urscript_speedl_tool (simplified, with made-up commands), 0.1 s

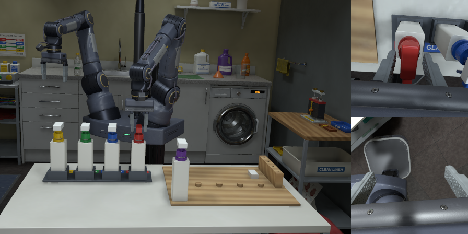R -553 279 1950, 0 100 0, -91 0 41, 110. L -127 419 1628, 0 100 -1, -100 0 -8, 42. Base. Camera 635, 1 22 98, 100 -5 0

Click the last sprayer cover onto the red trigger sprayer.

right: speedl(in_tool([0.000, 0.000, 0.000, 0.00, 0.00, 0.00]), a=5)
right: rq_move(0)
left: speedl(in_tool([-0.002, -0.010, -0.100, 0.00, 0.00, 0.00]), a=5)
left: rq_move(144)
set_base([0.000, 0.000, 0.00])
